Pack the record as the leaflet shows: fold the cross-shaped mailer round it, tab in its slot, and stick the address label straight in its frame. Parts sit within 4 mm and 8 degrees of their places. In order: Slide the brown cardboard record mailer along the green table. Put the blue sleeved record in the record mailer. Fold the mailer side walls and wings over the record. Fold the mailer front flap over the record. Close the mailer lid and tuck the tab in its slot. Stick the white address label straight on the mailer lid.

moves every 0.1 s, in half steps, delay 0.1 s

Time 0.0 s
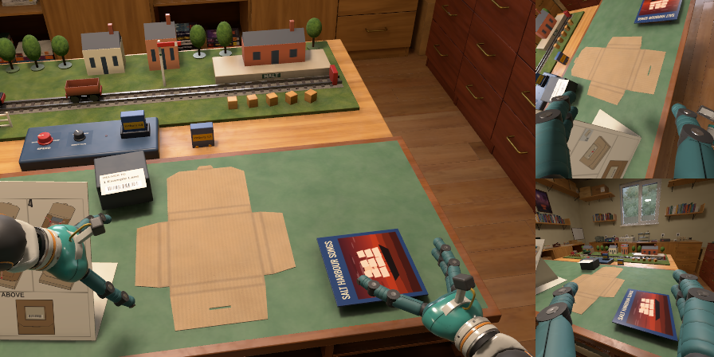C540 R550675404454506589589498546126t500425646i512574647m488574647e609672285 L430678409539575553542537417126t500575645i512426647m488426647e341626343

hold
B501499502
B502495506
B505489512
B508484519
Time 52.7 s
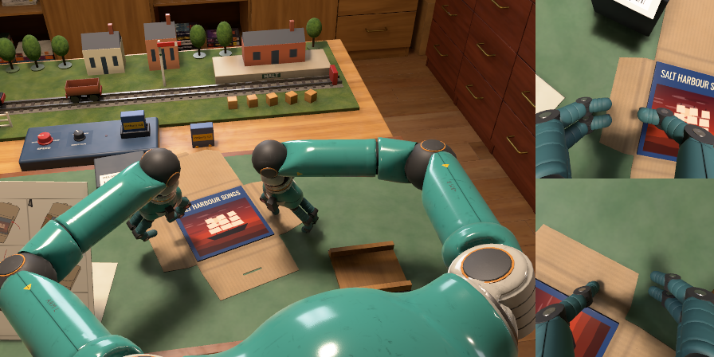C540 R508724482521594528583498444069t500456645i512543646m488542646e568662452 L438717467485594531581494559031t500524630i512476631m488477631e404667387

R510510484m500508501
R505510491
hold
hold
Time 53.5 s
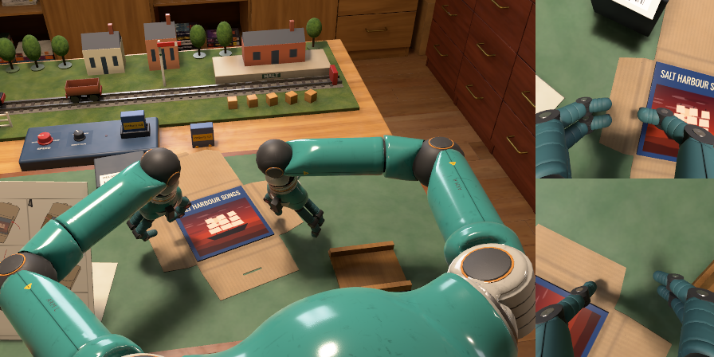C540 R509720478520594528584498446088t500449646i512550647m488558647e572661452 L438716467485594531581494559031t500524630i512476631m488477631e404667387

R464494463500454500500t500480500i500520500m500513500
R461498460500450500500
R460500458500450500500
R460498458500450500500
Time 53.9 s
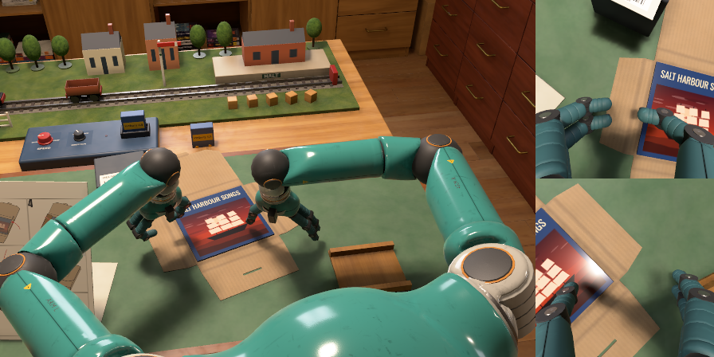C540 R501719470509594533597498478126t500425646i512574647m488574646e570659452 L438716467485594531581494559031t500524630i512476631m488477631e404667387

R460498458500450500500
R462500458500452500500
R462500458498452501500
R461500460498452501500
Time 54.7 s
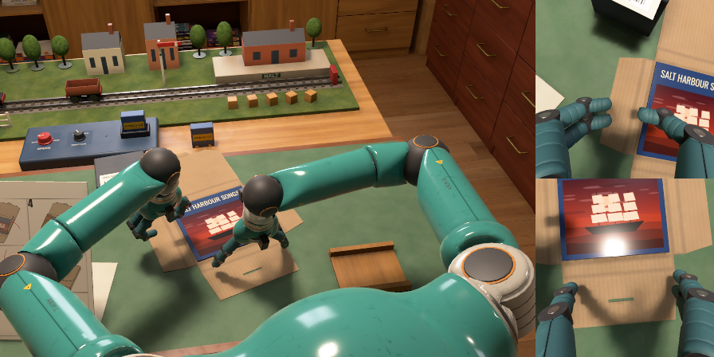C540 R484721453487594532591498542126t500425646i512574647m488574647e565660452 L438717467485594531581494559031t500524630i512476631m488477631e404667387

R495530494
R499522498498500501500
R500512500
hold
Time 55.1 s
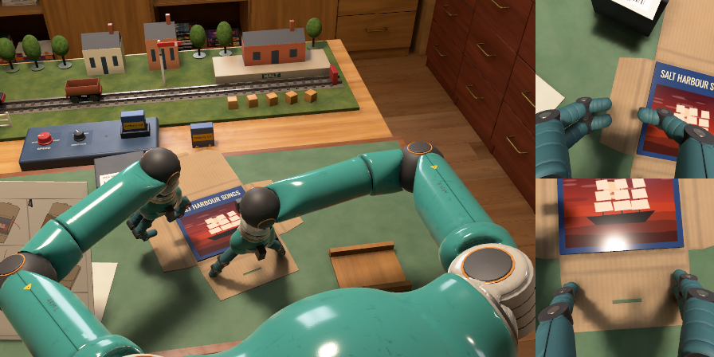C540 R483725452487594532590498543126t500425646i512574647m488576646e563663451 L438716467485594531581494559031t500524630i512476631m488477631e404667387

Rm500498501
hold
Rt500500499m500497501
R505512496500502500500
R505512491500504500500
R506510482497506500500m500496502
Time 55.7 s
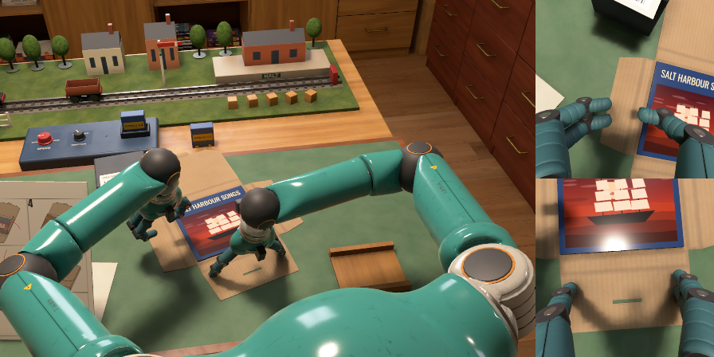C540 R483725451487593533591498542126t500424645i512574647m488576646e563663451 L438717467485594531581494559031t500524630i512476631m488477631e404667387

R509510474497508500500
R511510467499512498500t500501501m500494503
R512510464499514498500
R510510463497512500500m500493503
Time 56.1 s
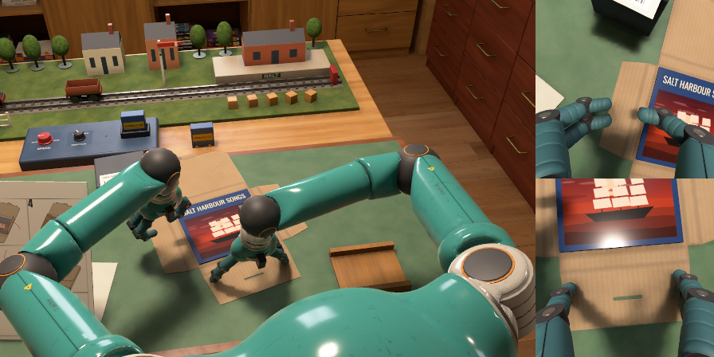C540 R485725446489594534593498536126t500424645i512574647m488576646e562664451 L438717467485594531581494559031t500524630i512476631m488477631e404667387

R510510463497512500500t500502501
R509510467497512500500
R508510472500510500500t500503502m500492503
R508510478500508500500
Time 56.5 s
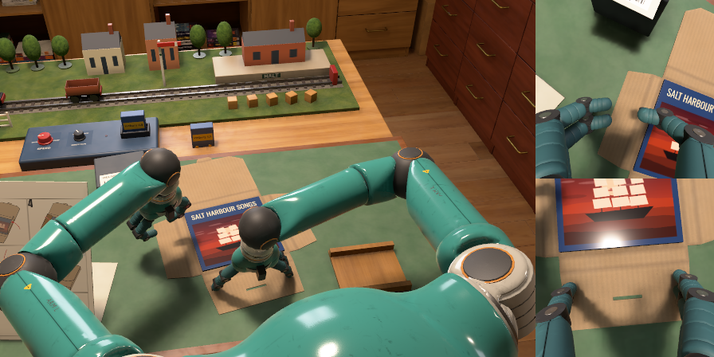C540 R486725440492594534596498528126t500424645i512574647m488576646e559666450 L438717467485594531581494559031t500524630i512476631m488477631e404667387

R504510483497506500500
Rm500492502
Rt500504501
Rm500491503
hold
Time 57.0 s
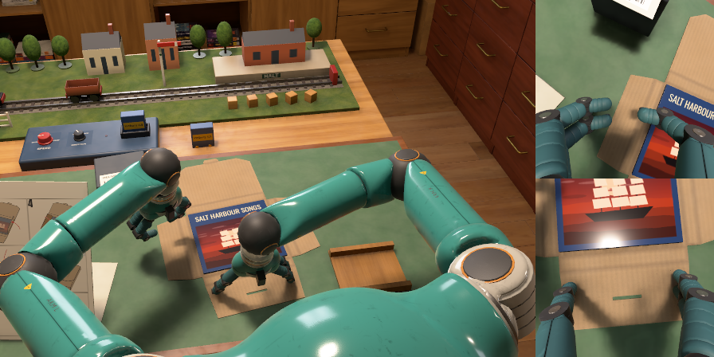C540 R487725437493594534597498525126t500424645i512574647m488576646e558666450 L438717467485594531581494559031t500524630i512476631m488477631e404667387

Rt500501500m500498501
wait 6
R505510496
Rt500502501m500497502
R503510497m500496502
R502504499
R500494503t500506501i500496500m500493501
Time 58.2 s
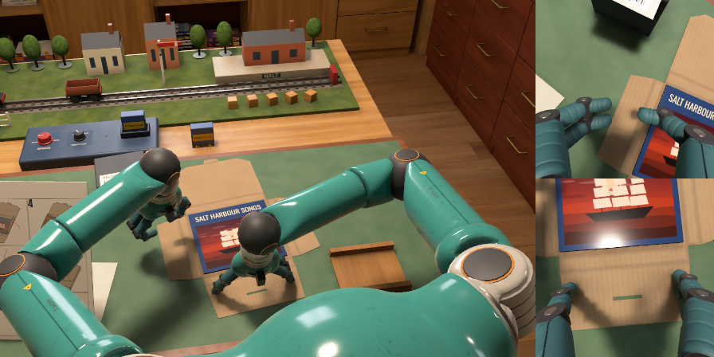C540 R486725437493594534597498525126t500424645i512574647m488576646e558667450 L438717467485594531581494559031t500524630i512476631m488477631e404667387

R500472503t500514501i500488500m500486501
R501450504
R505452512501502502500t500510499i500490499m500490499
R510466521500504500500t500506499i500490499m500490499
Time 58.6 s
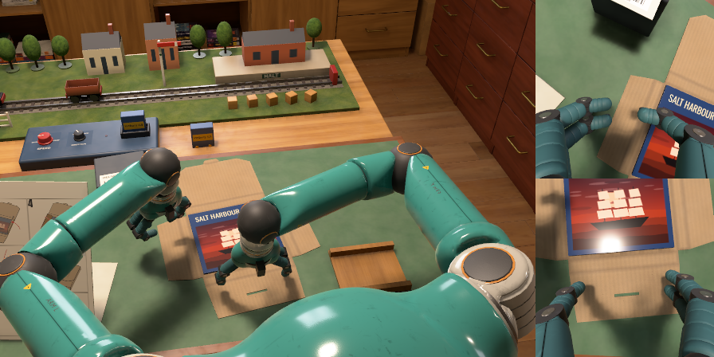C540 R487718438493594534597498525109t500437646i512562647m488563647e558663451 L438716467485594531581494559031t500524630i512476631m488477631e404667387

R516480528498506501500t500505500i500489500m500489500
R518490534500506503500t500505500i500488500m500488500
R520494536501506502500t500506500i500488498m500488498
R520494536500508500500t500508500i500488495m500488495
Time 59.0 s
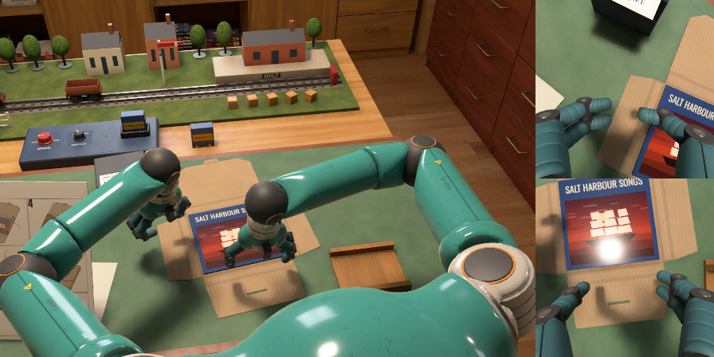C540 R490714445493594534598499521089t500443646i512550647m488550647e563660452 L438716467485594531581494559031t500524630i512476631m488477631e404667387

R520496536498508501500t500508500i500487489m500487489
R518498537500506503500t500509500i500487486m500487486
R518498537500506503500t500509496i500489489m500489489
R520496536501506502500t500509492i500490494m500490494
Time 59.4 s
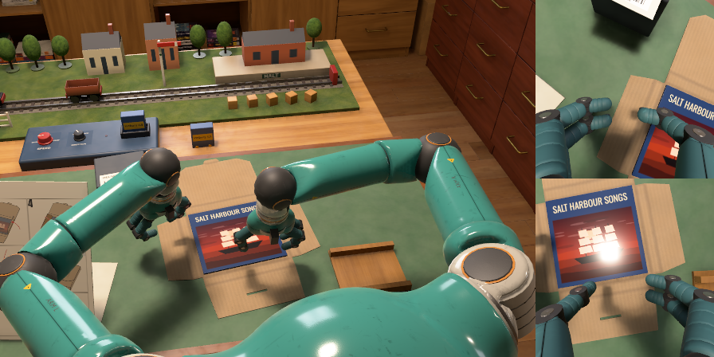C540 R494713453494594534599501516062t500453646i512532634m488532634e570659452 L438717467485594531581494559031t500524630i512476631m488477631e404667387

R520498536501506502500t500509489i500493498m500493498
R518498537500508503500t500512487
R520500536498508501500t500511491
R520502536500506500500t500508495
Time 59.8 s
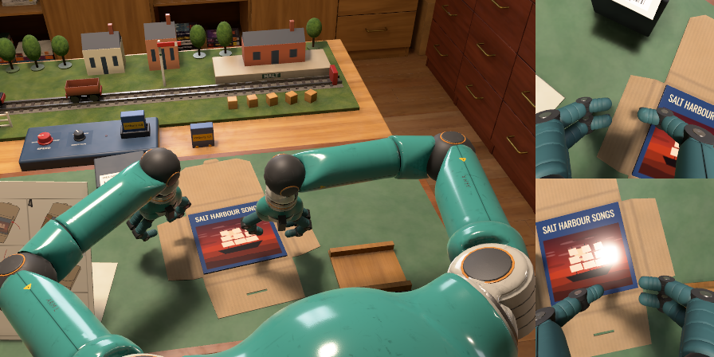C540 R499712461494594534599502510040t500467633i512524631m488524631e576658452 L438717467485594531581494559031t500524630i512476631m488477631e404667387

R520502536501506502500t500506499e522490498
R519502539500508503500t500497503i500497499m500497499
R518502537500506503500t500503500i500499500m500499500
R520504536501506502500
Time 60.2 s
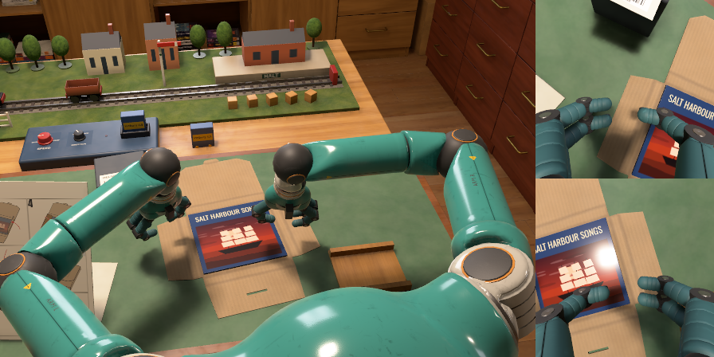C540 R503713469495594534600503505034t500471631i512523630m488523630e580656451 L438716467485594531581494559031t500524630i512476631m488477631e404666387

R520504536501506502500i500501500
R520506536498508501500i500501500m500501500
R520508536500508503500
R518508537501506502500
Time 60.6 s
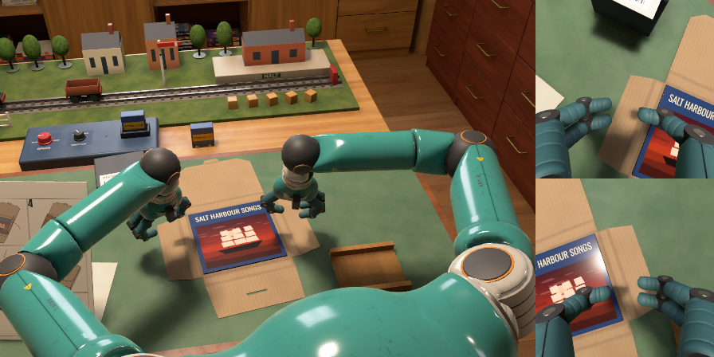C540 R507714477496594534600505500031t500475630i512523630m488523631e584657451 L438717467485594531581494559031t500524630i512476631m488477631e404667387

R519508539501506502500
R520508536500506503500
R520508536500506503500
R517508533501506502500
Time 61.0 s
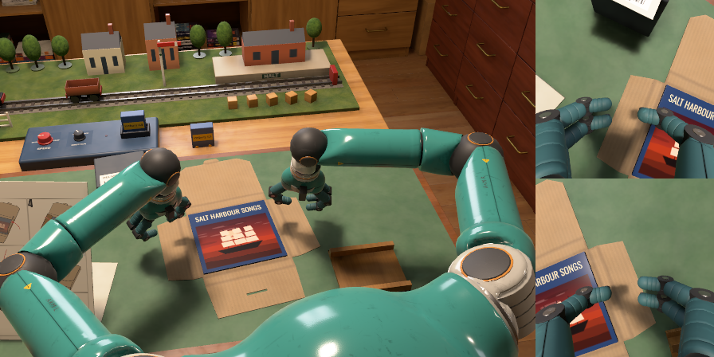C540 R512716485496594534600506495031t500475630i512524630m488524631e587657450 L438717467485594531581494559031t500524630i512476631m488477631e404666387

R511504522500504500500
R504500507500502500500
hold
hold
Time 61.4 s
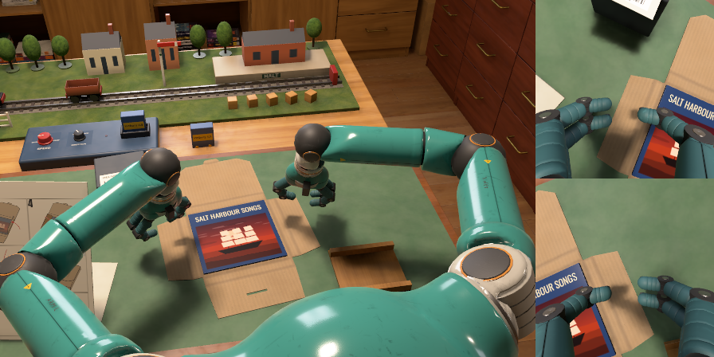C540 R513716489496594535599507493031t500475630i512524630m488524631e588658450 L438717467485594531581494559031t500524630i512476631m488477631e404666387

hold
hold
hold
R502498499
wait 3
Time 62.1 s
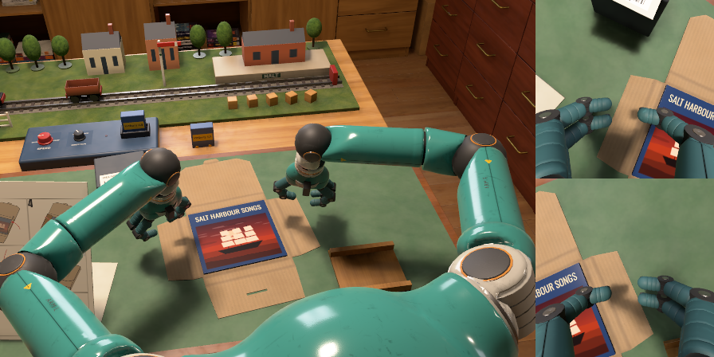C540 R514716489496594535599507492031t500475630i512524630m488524631e588657450 L438717467485594531581494559031t500524630i512476631m488477631e404666387

R498528501 L498526501
R500552503 L497550503500498500500
R501554502 L498554501
R503542503 L498542501
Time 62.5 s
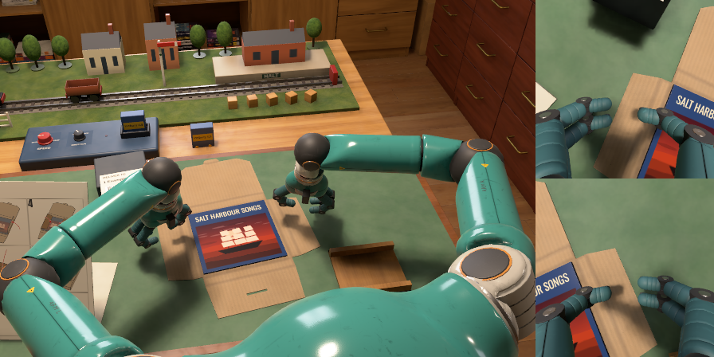C540 R514723489496594535599507492031t500475630i512524630m488524631e588660450 L437724467484594531580494559031t500524630i512476631m488477631e404669387

R500532500 L497530500
R500522500 L500520500
L500512500
L500506500500498500500
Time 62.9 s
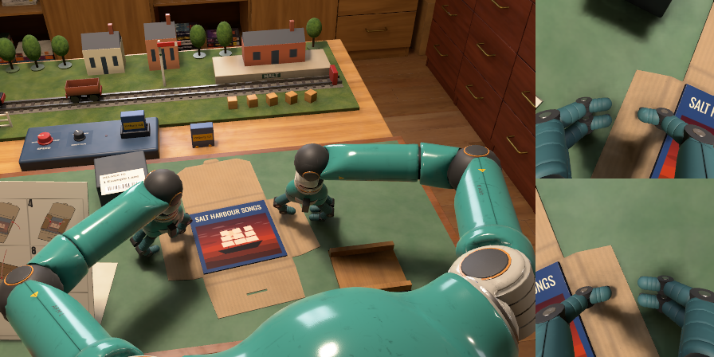C540 R514728490496594535599507492031t500475630i512524630m488523629e588664449 L437729467484594531580494559031t500524630i512476631m488477630e405672386

R499508498m500501502
Rm500501503
Lm500499501
L500506500
Rm500501504 L500508500
L500508500
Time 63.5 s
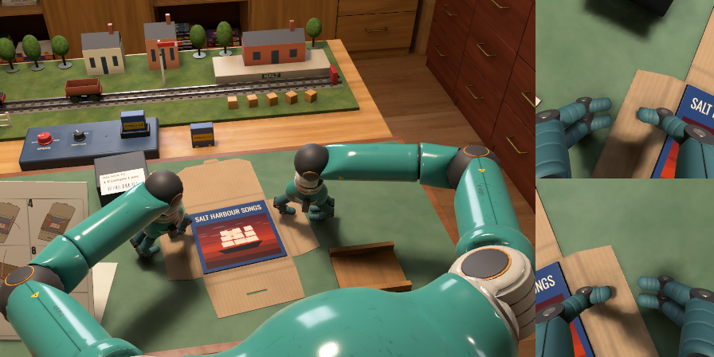C540 R514728490497594535600506493031t500475630i512524630m488523629e587664449 L437730467484594531580494560031t500524630i512476631m488477630e405673386

Rm500502504 Lm500498502
hold
Rm500502504 Lm500498503
hold
R495506497 L507504502m500497504
R489504496m500503504 L511502504
R486504496 L514504504
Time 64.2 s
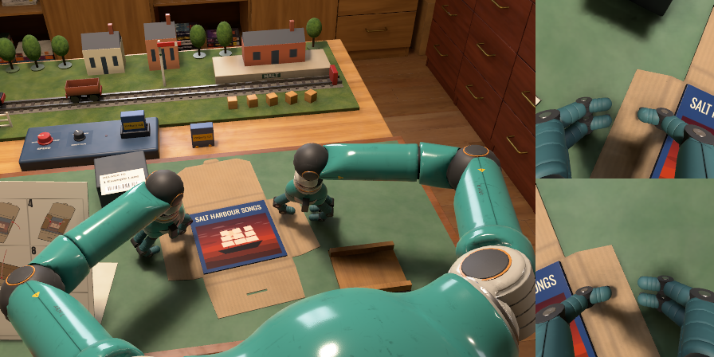C540 R513728489497594535600506493031t500475630i512524630m488524631e587664449 L438729467484594531580494560031t500524630i512476631m488476630e406673387

R487506497 L511506504
R489506496 L510506502
R492506496m500500502 L508506504
R493502498m500498501 L507500502m500501501
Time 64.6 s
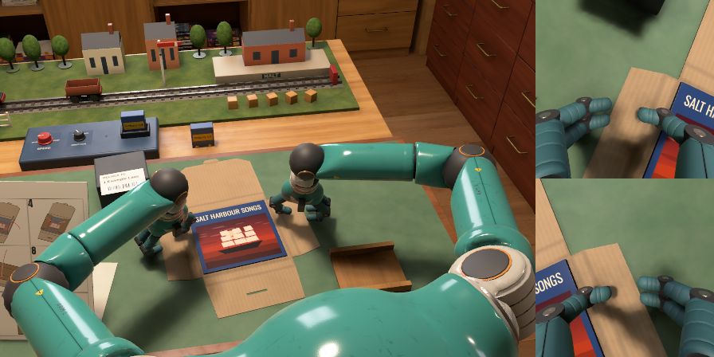C540 R511727489497594535600506493033t500475630i512524630m488527632e585664450 L439729468484594531580494560032t500524630i512476631m488474632e407673388

R495496497 L506494500
R495492497m500496500 L504490502m500503500
R496488498m500495498 L504486502m500505499
R496482498m500494497 L506482500m500506498
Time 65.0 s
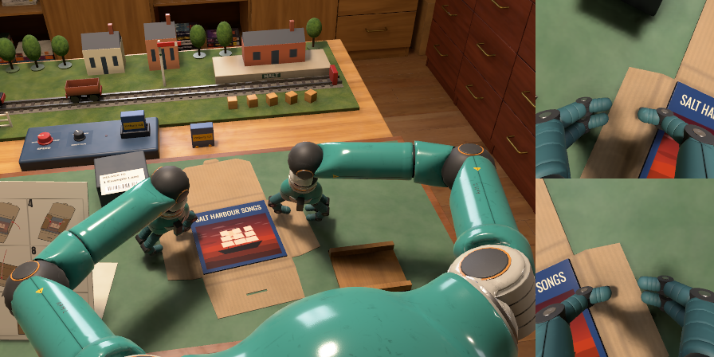C540 R511726489497594535600506493033t500475629i512524630m488528634e585663450 L440728468484594531580494560033t500524630i512476631m488472634e407672388

R493478498m500493496 L507480502m500507497
R489476496m500492496 L511476504m500508496
R483474496m500491496 L517474504m500509496
R475472492m500490496 L524474506m500509495
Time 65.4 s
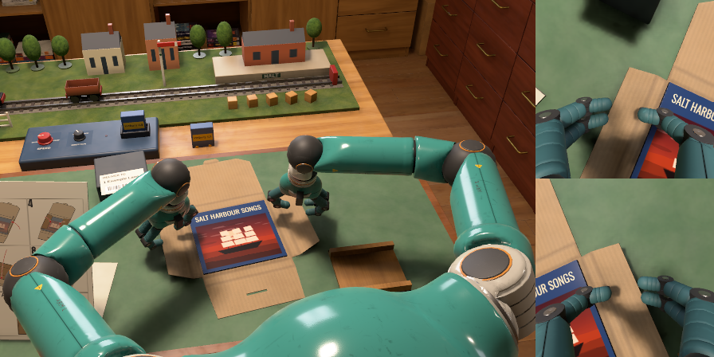C540 R510722489497594535600506492033t500475629i512524630m488528633e585661450 L441723468484594531580494560033t500524630i512476631m488472633e407670389

R470474489m500489495 L530474508m500511495
R464480488m500487494 L537480510m500512494
R460488487500498503500m500487494 L540488511502502496500m500513495
R464494488500492513500m500490496 L536494509507508489500m500510496
